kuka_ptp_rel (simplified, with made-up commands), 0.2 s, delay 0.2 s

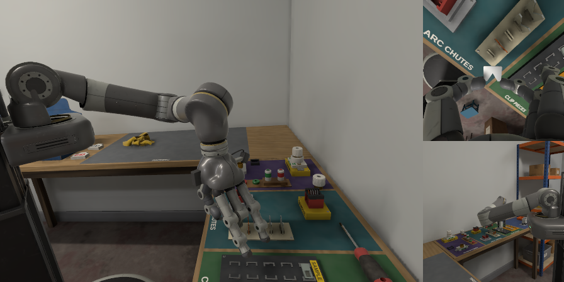R joints -1 108 -92 110 -33 -117 -158, 349 -433 59, 1 -6 -100, 0 -100 6, 27, tips 0 -28 158, 30 101 173, 0 22 160, -30 107 171. Torso joints 824. Base. Camera 71 -812 414, 54 78 -30, 80 -59 -8

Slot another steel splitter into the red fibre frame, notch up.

PTP_REL {A1 0.13, A2 -2.59, A3 -0.67, A4 -1.64, A5 -3.95, A6 -0.74, A7 5.89}
GRIP(12.0)
